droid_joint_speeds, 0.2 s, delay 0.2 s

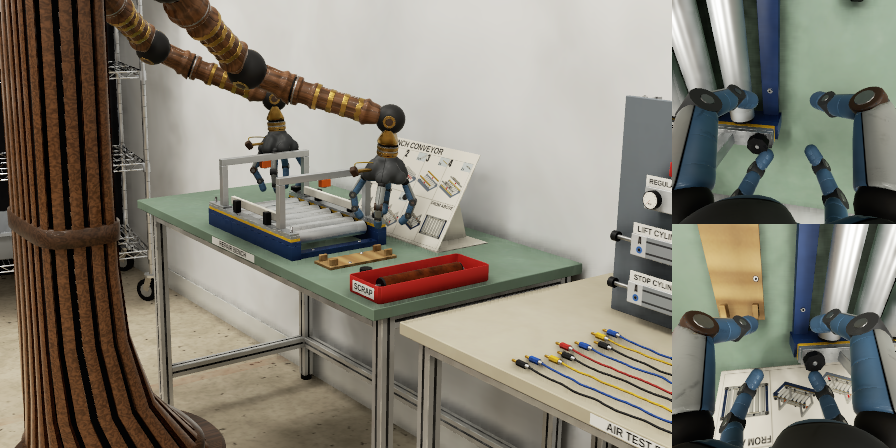R joints -38 57 98 72 -55 -79 -87, 726 -238 895, -1 12 -99, 71 70 8, 107, tips 0 -59 179, 60 0 179, 1 68 179, -59 0 179. L joints 48 62 -105 72 72 -65 -13, 720 301 889, 1 -12 -99, -72 69 -9, 93, tips 0 60 179, 59 0 179, -16 -52 176, -60 0 179. Torso joints 580. Base. Camera -938 -2465 1568, 54 80 -24, 83 -56 0

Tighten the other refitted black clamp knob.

[-0.12, 0.01, 0.01, 0.06, 0.01, -0.02, 0.07, 0.49, 0.000, 0.000, 0.000, 0.000, 0.000, 0.000, 0.030, 0.003, 0.000, 0.000, 0.000, 0.000, -0.03, 0.06, 0.09, -0.02, 0.07, -0.09, -0.04, 0.45, 0.000, 0.000, 0.000, 0.000, 0.000, 0.000, 0.023, -0.007, -0.002, 0.000, 0.000, 0.000, 0.000, -0.001, -0.002, -0.01]
